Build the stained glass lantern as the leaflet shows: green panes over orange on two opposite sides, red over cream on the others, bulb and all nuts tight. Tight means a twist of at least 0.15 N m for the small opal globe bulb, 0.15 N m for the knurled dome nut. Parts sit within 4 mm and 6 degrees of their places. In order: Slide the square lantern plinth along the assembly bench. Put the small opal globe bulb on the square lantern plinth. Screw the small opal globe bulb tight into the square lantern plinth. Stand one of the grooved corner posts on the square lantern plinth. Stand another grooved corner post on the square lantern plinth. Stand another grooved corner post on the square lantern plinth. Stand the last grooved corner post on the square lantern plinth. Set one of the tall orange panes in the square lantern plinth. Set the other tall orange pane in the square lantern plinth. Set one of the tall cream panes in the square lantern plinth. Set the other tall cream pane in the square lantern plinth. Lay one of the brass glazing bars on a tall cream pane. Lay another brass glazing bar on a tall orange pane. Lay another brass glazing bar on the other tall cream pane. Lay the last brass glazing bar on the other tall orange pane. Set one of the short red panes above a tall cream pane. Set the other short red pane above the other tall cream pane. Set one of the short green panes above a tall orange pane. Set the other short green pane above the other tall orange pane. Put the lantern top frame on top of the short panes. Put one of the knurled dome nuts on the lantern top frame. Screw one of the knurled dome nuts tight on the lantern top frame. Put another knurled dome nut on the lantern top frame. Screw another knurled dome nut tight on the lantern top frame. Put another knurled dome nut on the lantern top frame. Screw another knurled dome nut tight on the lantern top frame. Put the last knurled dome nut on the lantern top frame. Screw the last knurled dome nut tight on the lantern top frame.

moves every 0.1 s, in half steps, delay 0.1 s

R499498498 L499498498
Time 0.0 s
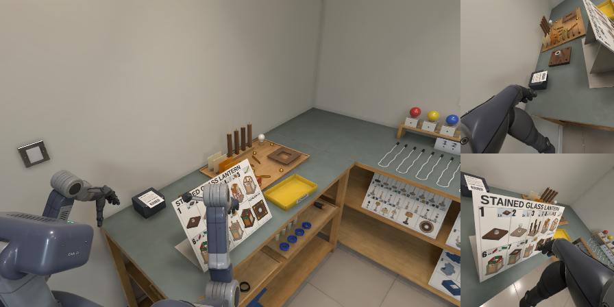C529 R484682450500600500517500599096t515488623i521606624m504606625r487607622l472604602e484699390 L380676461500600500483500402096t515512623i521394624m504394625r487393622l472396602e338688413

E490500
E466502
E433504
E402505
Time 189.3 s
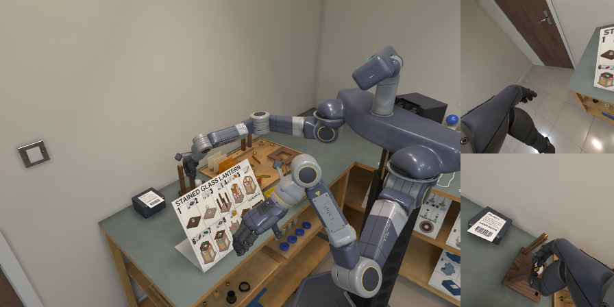C529 R445692543500600500442500582025t515526624i523565625m506566625r490543556l478542551e528639563 L511650396500600500597500526096t515512623i521394624m504394625r487393622l472396602e572662377

R514452520t500498500i500504500m500504500r500499504
R524462542500498500500r500498506l501499506
R538470566r500498505
R550476587500496500500r500500503l500500503e552486568
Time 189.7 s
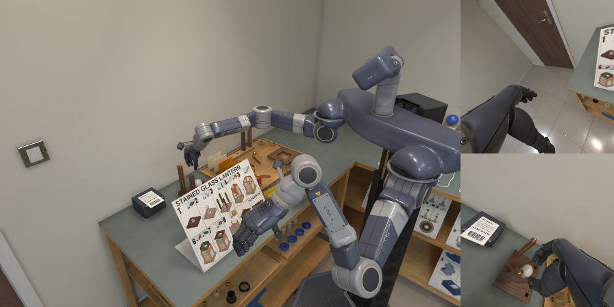C529 R448682549500600500441500581031t515524624i523570625m506570625r490541562l478540556e531634568 L511650396500600500597500526096t515512623i521394624m504394625r487393622l472396602e572662377

R555482601r500500502l500500502
R560488607499496498500r500500502
R561494606499496498500
R560494607500496500500l501499501e583500557
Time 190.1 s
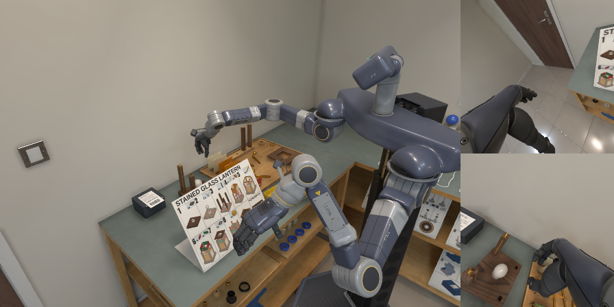C529 R460679572500600500439500579032t514524624i523570626m506570625r490541565l478540559e545632584 L511650396500600500597500526096t515512623i521394624m504394625r487393622l472396602e572662377

R560496607500494500500
R562498608
R562502608500496500500
R560502607500496500500e576504525
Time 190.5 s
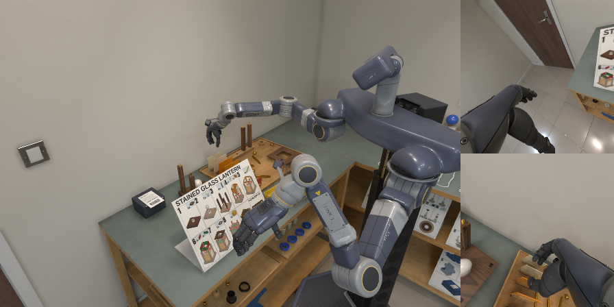C529 R472679596500600500437500577032t515524624i523570626m506570625r490541566l479539560e564634596 L511650396500600500597500526096t515512623i521394624m504394625r487393622l472396602e572662377

R560502607500496500500e571504519
R561502606500496500500e565510513
R562504608500496500500e557510509
R562506608503496501500e552512505
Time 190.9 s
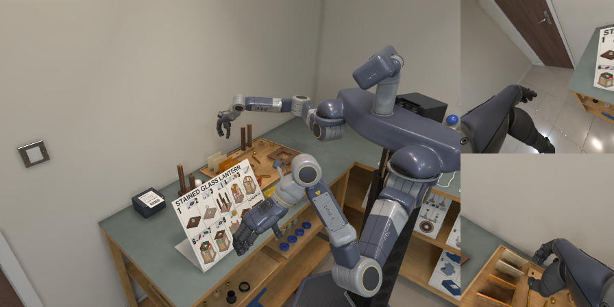C529 R483680617500600499434501575032t515524624i523570626m506570625r490541566l479539560e580635600 L511650396500600500597500526096t515512623i521394624m504394625r487393622l472396602e572662377

R560504607501496502500e541510503
R560506607500496500500
R561506606500496500500
R560506604501496502500
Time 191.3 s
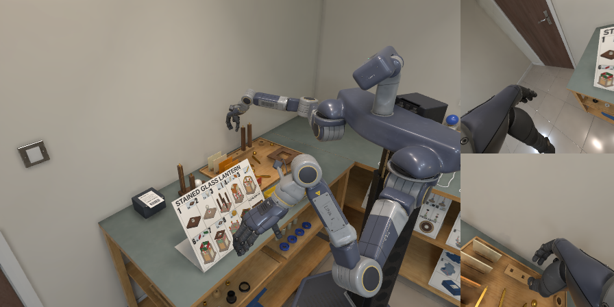C529 R497682645501600499431501573032t515524624i523570626m506570625r490541566l479539560e589638601 L511650396500600500597500526096t515512623i521394624m504394625r487393622l472396602e572662377

R556506595503496501500
R547506582502496499500
R535506561e484496499
R526502541501498502500
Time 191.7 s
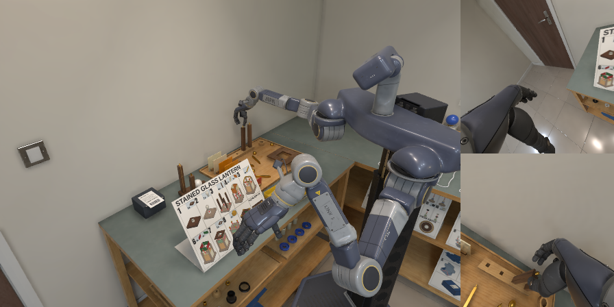C529 R508684665500600499429501571032t514524624i523570626m506570625r490541566l479539560e590640601 L511650396500600500597500526096t515512623i521394624m504394625r487393622l472396602e572662377

R516498520
R506498505
R502498499502500499500
hold
